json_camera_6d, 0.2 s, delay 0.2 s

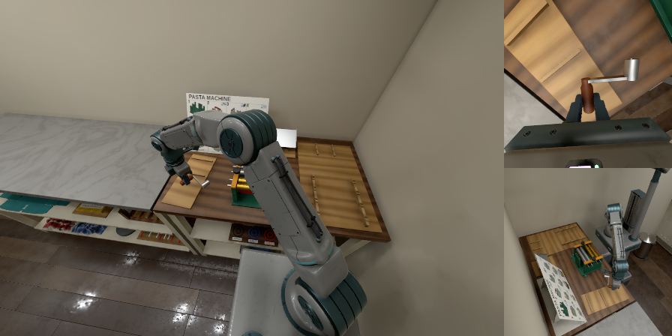R -287 52 725, -1 65 76, 71 53 -45, 20. Base. Camera 656, 0 -66 -75
{"arm": {"position": [-0.287, 0.052, 0.725], "rotation": [0.700, -0.537, 0.471, 0.714, 0.532, -0.455], "gripper": 0.020}, "base": [0.000, 0.000, 0.000]}

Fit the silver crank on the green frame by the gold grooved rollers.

{"arm": {"position": [-0.255, 0.028, 0.722], "rotation": [0.884, -0.354, 0.307, 0.468, 0.668, -0.578], "gripper": 0.000}, "base": [0.000, 0.000, 0.001]}
